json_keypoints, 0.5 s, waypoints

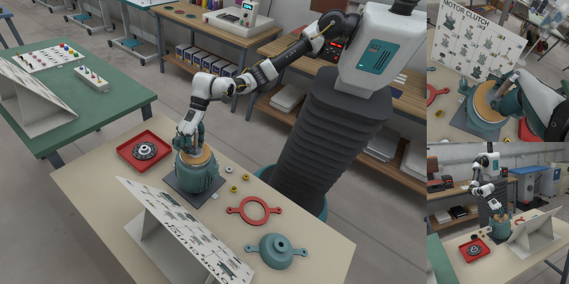R 563 -434 201, 7 27 -96, 98 -20 2, 24, tips 14 28 124, 24 65 125, 6 68 125, -10 43 56, -22 42 51. Base. Camera 1012 -171 770, -64 -28 -71, -48 87 8
{"arm": {"points": [554.8, -466.3, 316.7, 541.8, -430.0, 200.9, 585.1, -438.9, 201.8], "thumb": [14.3, 27.5, 123.6], "index": [23.6, 65.5, 125.2], "middle": [6.0, 67.9, 124.9], "ring": [-10.0, 43.0, 56.1], "little": [-21.8, 41.7, 50.7]}, "base": [0.0, 0.0, 0.000]}

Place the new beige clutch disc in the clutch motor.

{"arm": {"points": [554.6, -466.1, 313.1, 539.5, -429.5, 197.3, 587.3, -439.3, 198.2], "thumb": [14.4, 23.8, 123.8], "index": [23.6, 68.7, 125.3], "middle": [6.0, 71.0, 124.8], "ring": [-10.1, 42.9, 55.9], "little": [-21.4, 41.7, 50.7]}, "base": [0.0, -0.1, 0.000]}
